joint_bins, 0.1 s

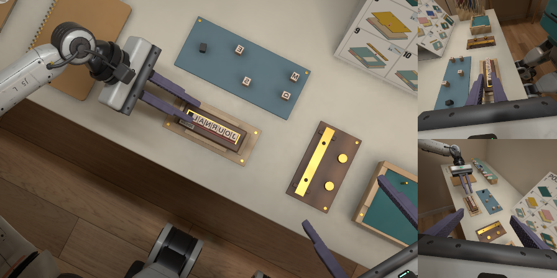R joints 62 49 -25 136 -90 83 20, 391 -78 252, 42 69 -59, 85 -53 -1, 128. L joints 100 76 -109 100 -37 64 -81, 430 230 80, 3 -79 -62, -100 -3 0, 20. Torso joints 234. Base. Camera 306 126 1303, 8 4 -100, 46 -89 0

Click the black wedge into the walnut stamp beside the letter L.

128 128 128 128 128 128 128 255 126 125 129 121 130 127 127 41 128 128 128 128
